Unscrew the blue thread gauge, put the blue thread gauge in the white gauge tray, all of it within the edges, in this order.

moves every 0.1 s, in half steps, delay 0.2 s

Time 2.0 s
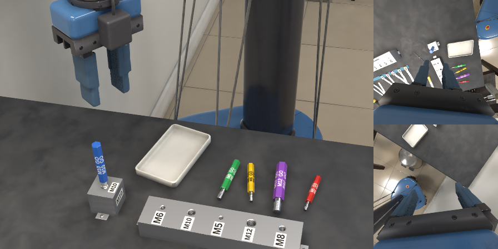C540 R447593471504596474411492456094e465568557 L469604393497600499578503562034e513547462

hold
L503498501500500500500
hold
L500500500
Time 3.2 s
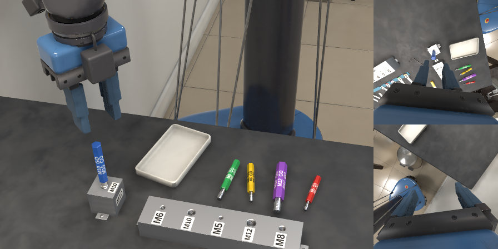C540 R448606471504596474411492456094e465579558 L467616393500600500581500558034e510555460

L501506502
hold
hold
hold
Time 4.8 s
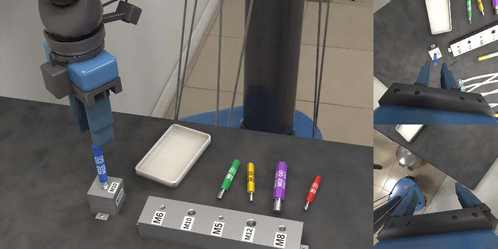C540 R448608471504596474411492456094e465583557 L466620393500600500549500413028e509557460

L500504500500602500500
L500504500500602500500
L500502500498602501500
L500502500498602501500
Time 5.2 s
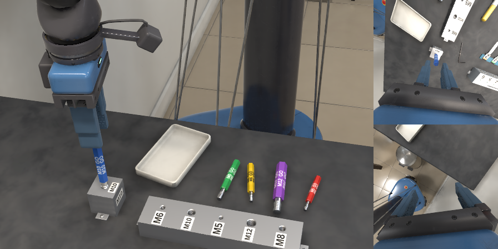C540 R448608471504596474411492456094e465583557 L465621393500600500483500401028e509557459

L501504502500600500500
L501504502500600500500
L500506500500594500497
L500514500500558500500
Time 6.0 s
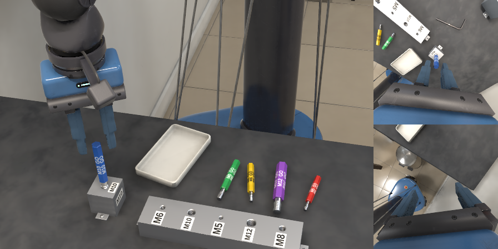C540 R448608471504596474411492456094e465583557 L465625393500600500403500474023e509556459

L500510500
L501506502
hold
hold
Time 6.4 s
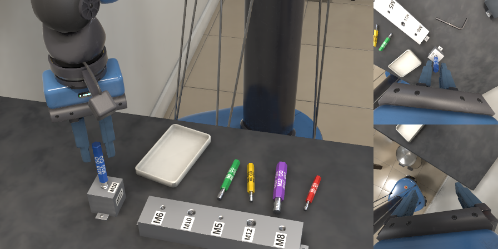C540 R448608471504596474411492456094e465583557 L465629393500600500403500474022e508555459

L500500500500500500478
hold
hold
hold
hold
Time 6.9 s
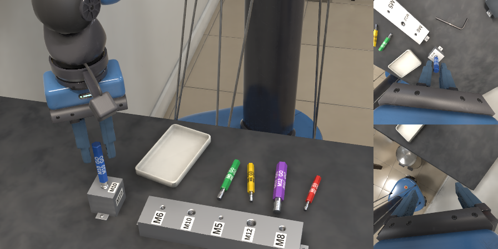C540 R448608471504596474411492456094e465583557 L465629393500600500403500474022e508555459

hold
hold
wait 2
L501498502500456500500
L501498502500410500500
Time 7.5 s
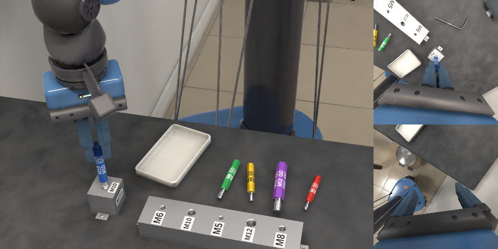C540 R448608471504596474411492456094e465583557 L465629393500600500403500474011e508555459

L501498502500396500500
L501498502500396500500
L501498502500396500500
L501498502500394500500
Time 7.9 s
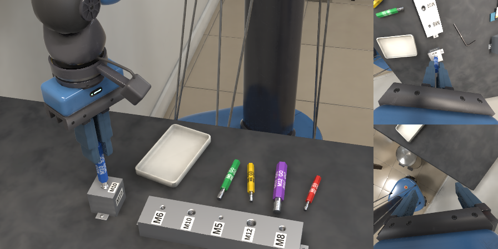C540 R448608471504596474411492456094e465583557 L465629393500600500445500416011e508556459

L501498502500396500500
L501498502500396500500
L501498502500396500500
L501498502500396500500
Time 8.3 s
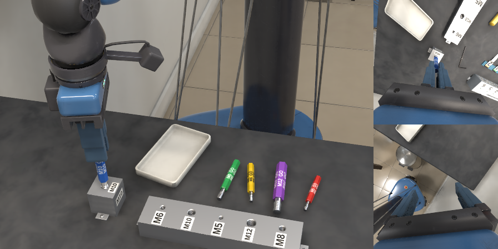C540 R448608471504596474411492456094e465583557 L465629393500600500522500402011e508556459

L501498502500396500500
L501498502500394500500
L501498502500394500500
L501498502500396500500
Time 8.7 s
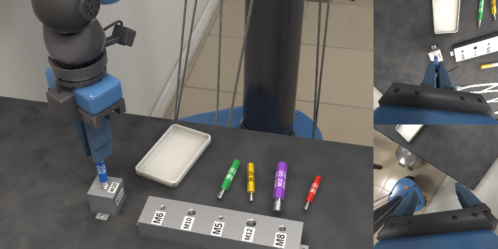C540 R448608471504596474411492456094e465583557 L465629392500600500586500448011e508555459

L501498502500396500500
L501498502500396500500
L499498503500396500500
L499498503500394500500
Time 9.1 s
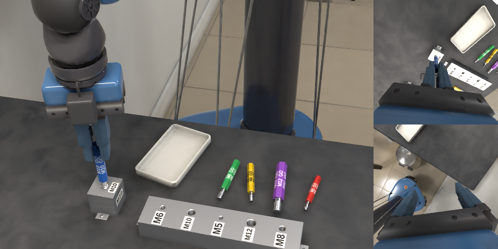C540 R448608471504596474411492456094e465583557 L465629392500600500597500525011e508555459

L499498503500394500500
L499498503500396500500
L499498503500396500500
L499498503500396500500
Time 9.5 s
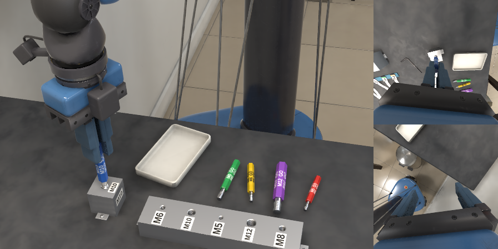C540 R448608471504596474411492456094e465583557 L465629392500600500557500582011e508555459

L499498503500396500500
L499498503500394500500
L498498501500394500500
L498498501500404500500
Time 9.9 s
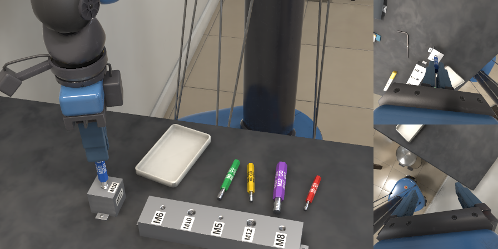C540 R448608471504596474411492456094e465583557 L465629393500600500481500598011e508555459

L500498500500440500500
hold
hold
hold
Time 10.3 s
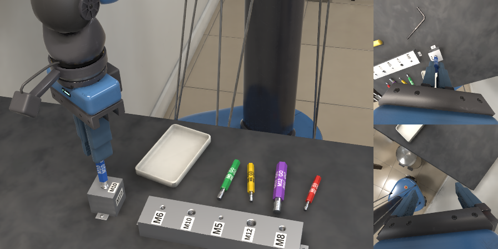C540 R448608471504596474411492456094e465583557 L465629393500600500431500572011e508555458

L498498501500500500511
L498498501500504500500
L498498501500514500500
L500500500500528500500
L500500500500562500500
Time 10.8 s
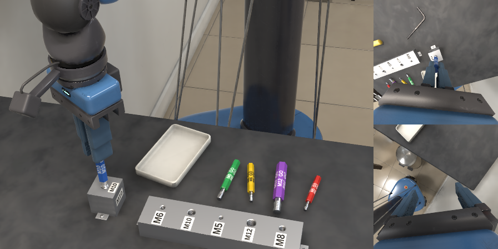C540 R448608471504596474411492456094e465583557 L465629393500600500433500574011e508555458

L501498502500592500500
L501498502500606500500
L501500502500608500500
L500500500500610500500
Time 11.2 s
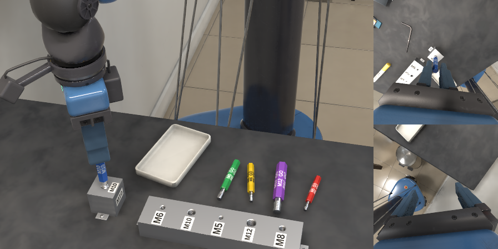C540 R448608471504596474411492456094e465583557 L465628393500600500491500600022e508555459

L500500500500610500500
L500500500500608500500
L501500502500608500500
L501498502500610500500
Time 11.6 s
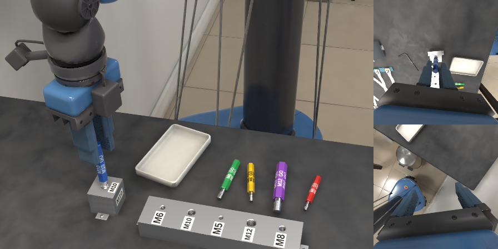C540 R448608471504596474411492456094e465583557 L465629393500600500567500574022e508555459

L500498500502610499500
L500498500500608500500
L500500500500608500500
L501502502500610500500
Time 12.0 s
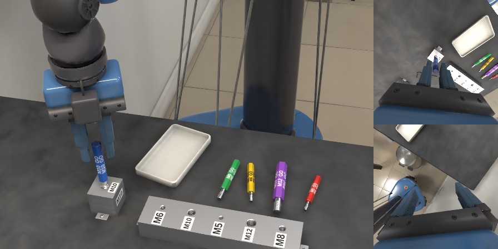C540 R448608471504596474411492456094e465583557 L465628393500600500600500499022e508555459

L500498500500610500500
L501500502500608500500
L500498500500608500500
L500498500500608500500
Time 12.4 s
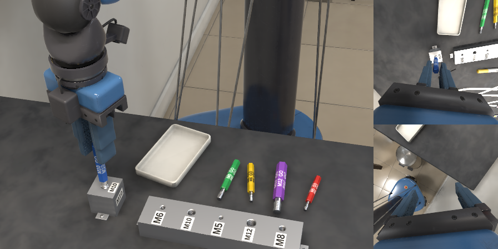C540 R448608471504596474411492456094e465583557 L465629393500600500567500425022e508556459

L500498500500610500500
L501500502500610500500
L500500500500610500500
L500500500500608500500
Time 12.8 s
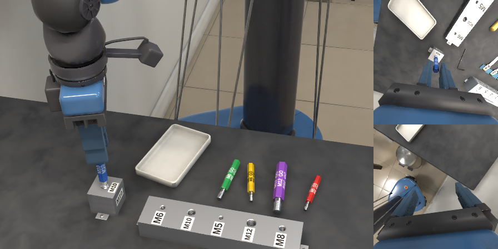C540 R448608471504596474411492456094e465583557 L465628393500600500500500400022e508555459

L500498500500608500500
L501498502500610500500
L500498500498604501478
L500500500498576501500
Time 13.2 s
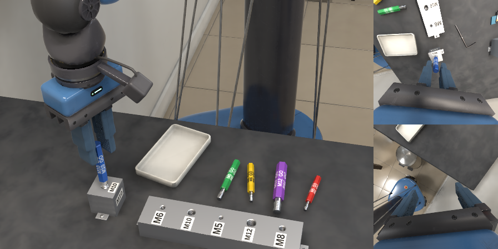C540 R448608471504596474411492456094e465583557 L465628393500600501419500441022e508555458

L501500502500544500500
L500500500500518500500
hold
hold
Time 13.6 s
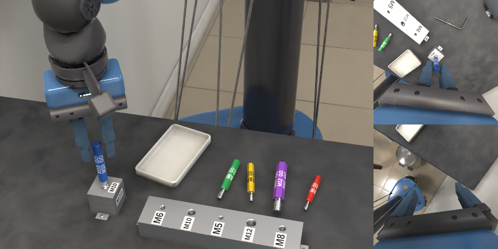C540 R448608471504596474411492456094e465583557 L465629393500600500403500477012e508555459

hold
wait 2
L500498500500456500500
L500498500500412500500
L501498502500396500500
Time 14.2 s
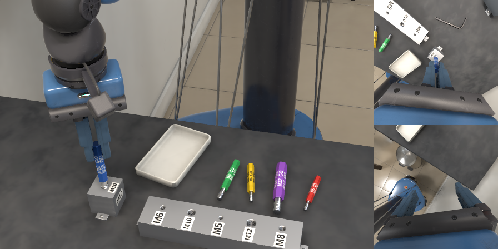C540 R448608471504596474411492456094e465583557 L465629393500600500404500472011e508555459

L501498502500396500500
L501498502502394499500
L501498502502394499500
L501498502500396500500
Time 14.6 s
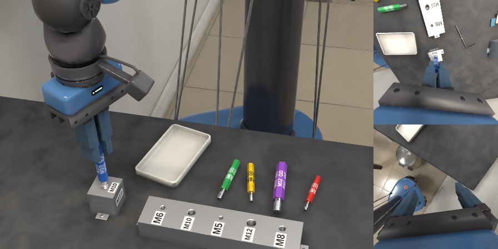C540 R448608471504596474411492456094e465583557 L465629393500600500452500412011e508555459

L501498502500394500500
L501498502500394500500
L501498502500396500500
L501498502502396499500
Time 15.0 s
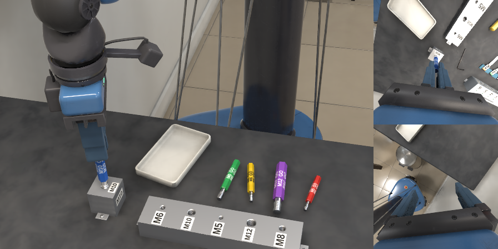C540 R448608471504596474411492456094e465583557 L465628393500600500521500402011e508556459

L501498502500394500500
L501498502500394500500
L501498502500394500500
L501498502500396500500
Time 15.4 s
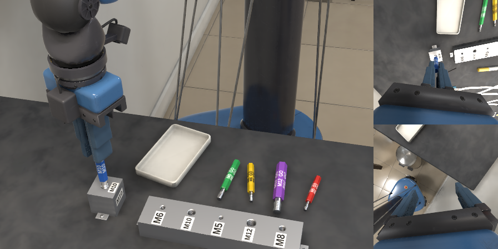C540 R448608471504596474411492456094e465583557 L465628392500600500590500456011e508555459

L499498503501396502500
L499498503500394500500
L499498503500394500500
L499498503501396502500
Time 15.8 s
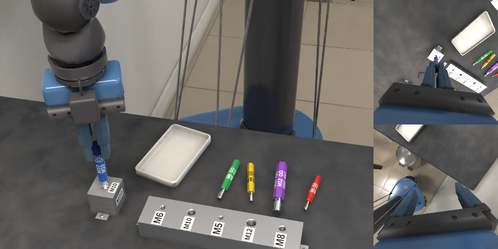C540 R448608471504596474411492456094e465583557 L465628392500600500597500524011e508555459

L499498503500396500500
L499498503500394500500
L499498503501394502500
L499498503500394500500
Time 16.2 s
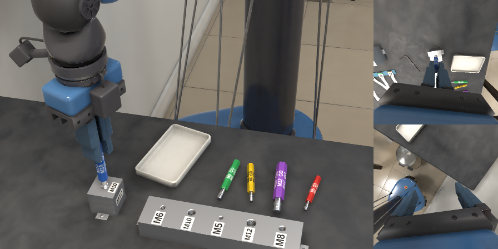C540 R448608471504596474411492456094e465583557 L465628393500600500550500587011e508555459

L498498501500396500500
L498498501500396500500
L498498501500402500500
L498498501500438500500
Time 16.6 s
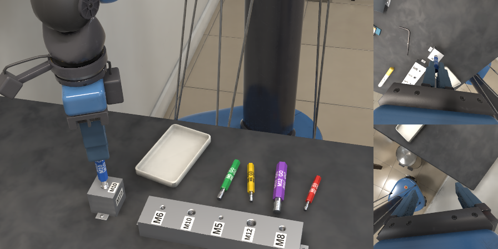C540 R448608471504596474411492456094e465583557 L465628393500600500462500593011e508555459

hold
hold
hold
L500498500500500500511
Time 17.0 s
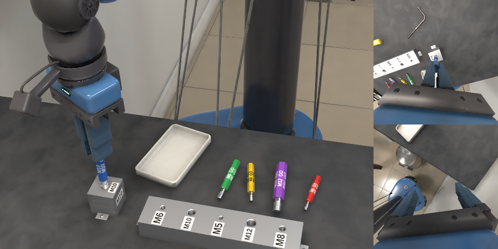C540 R448608471504596474411492456094e465583557 L465628393500600500431500573011e508555459

L500498500500502500500
L500498500500514500500
L498498501500530500500
L498498501500562500500
L498498501500592500500
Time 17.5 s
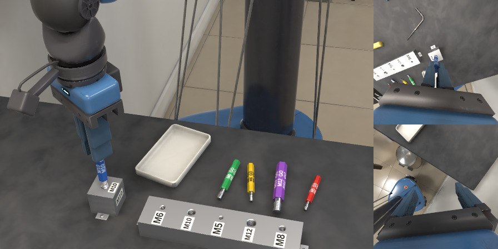C540 R448608471504596474411492456094e465583557 L465628393500600500437500578011e508555458

L501500502500606500500
L501500502500608500500
L503500501500610500500
L502500499501610502500
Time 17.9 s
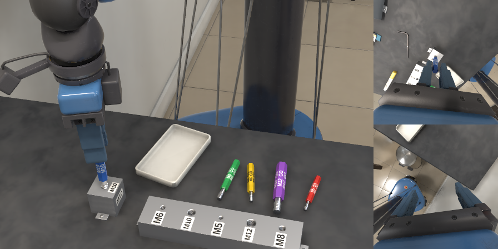C540 R448608471504596474411492456094e465583557 L465628393500600500511500599022e508555459

L500500500501608502500
L500498500500608500500
L501500502500610500500
L500500500500610500500
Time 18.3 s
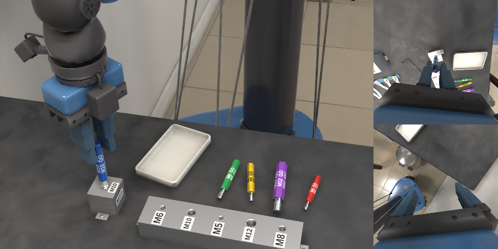C540 R448608471504596474411492456094e465583557 L465628393500600500581500558022e508555459

L500500500500608500500
L501498502500608500500
L501498502500610500500
L500500500500610500500
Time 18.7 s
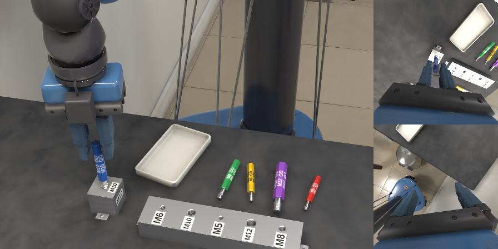C540 R448608471504596474411492456094e465583557 L465628393500600500598500479022e508555459

L500500500500608500500
L500498500500608500500
L500498500500610500500
L501498502500610500500
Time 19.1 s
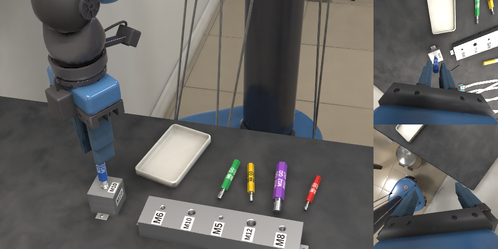C540 R448608471504596474411492456094e465583557 L465628393500600500559500419022e508555458

L501500502498608501500
L500500500498608501500
L500500500500610500500
L500498500500610500500
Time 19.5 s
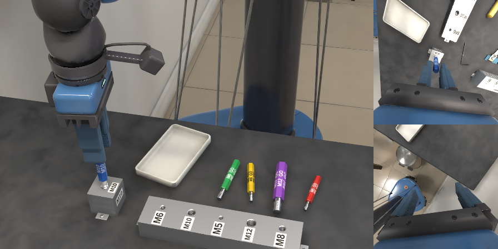C540 R448608471504596474411492456094e465583557 L465628393500600500479500402022e508556459

L500498500500608500500
L500500500500602500478
L500500500500576500500
L501500502500544500500
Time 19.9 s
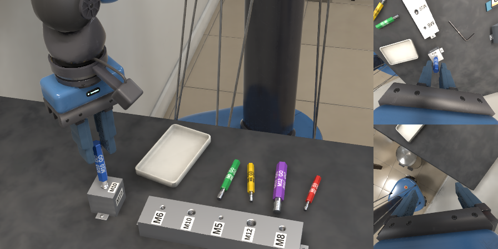C540 R448608471504596474411492456094e465583557 L465628393500600500410500457022e508555458

L500498500500520500500
hold
hold
hold
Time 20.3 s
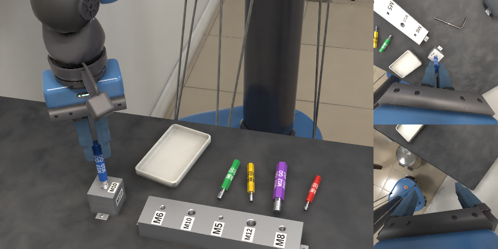C540 R448608471504596474411492456094e465583557 L465628393500600501403500477011e508555458

hold
hold
hold
L501496502
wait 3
L501496502500456500500
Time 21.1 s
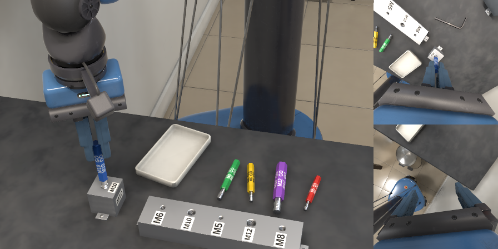C540 R448608471504596474411492456094e465583557 L465628393500600500403500477011e508555459

L501496502500410500500
L501496502500396500500
L501496502500394500500
L501496502500394500500
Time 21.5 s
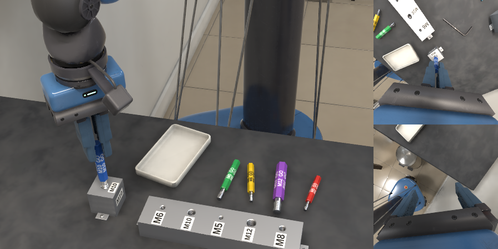C540 R448608471504596474411492456094e465583557 L465628393500600500422500438011e508556459

L501496502500396500500
L501496502500396500500
L501496502500394500500
L501496502502394499500
